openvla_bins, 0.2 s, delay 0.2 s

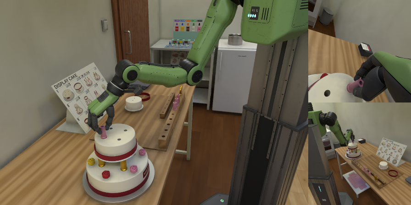R -183 92 815, -7 85 52, -83 24 -51, 12, tips 14 31 124, 24 59 126, 6 57 125, -10 43 56. Base. Camera 676, -3 -90 -44

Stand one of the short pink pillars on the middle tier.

128 127 127 128 128 128 65 128 124 128 128 133 128 128 133 128 128 127 130 128 128 128
